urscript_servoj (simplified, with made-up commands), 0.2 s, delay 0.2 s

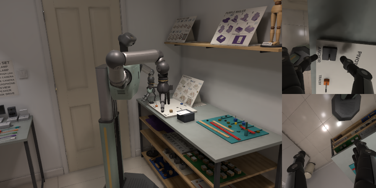R joints 162 61 -142 130 -84 31 56, 378 -346 351, 0 -1 -100, 0 100 -1, 126, tips 0 -75 145, 23 74 147, 0 74 147, -23 74 147. L joints 70 118 -107 95 -55 7 -80, 122 697 57, -2 -1 -100, 84 55 -2, 60, tips 0 40 145, 23 -103 129, 0 -38 146, -23 -99 133. Torso joints 776. Base. Camera 529 -1657 800, -21 94 -27, 98 20 -5
right: servoj([2.8242, 1.0643, -2.4757, 2.2714, -1.4674, 0.5490, 0.9749])
right: rq_move(0)
right: set_thumb([0.000, -0.075, 0.145])
right: set_index([0.023, 0.074, 0.147])
right: set_middle([0.000, 0.074, 0.147])
right: set_ring([-0.023, 0.074, 0.147])
left: servoj([1.2132, 2.0550, -1.8759, 1.6515, -0.9543, 0.1152, -1.3879])
left: rq_move(133)
left: set_thumb([0.000, 0.040, 0.145])
left: set_index([0.023, -0.103, 0.129])
left: set_middle([0.000, -0.038, 0.146])
left: set_ring([-0.023, -0.099, 0.133])
set_torso([0.776])
set_base([0.000, 0.000, 0.0000])

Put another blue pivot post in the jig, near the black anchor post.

right: servoj([2.8245, 1.0621, -2.4745, 2.2692, -1.4678, 0.5517, 0.9740])
left: servoj([1.1969, 2.1180, -1.7352, 1.6979, -1.0827, 0.1308, -1.3991])
left: rq_move(131)
left: set_index([0.023, -0.102, 0.130])
left: set_middle([0.000, -0.039, 0.146])
left: set_ring([-0.023, -0.102, 0.130])
set_torso([0.775])
set_base([0.000, 0.000, 0.0002])
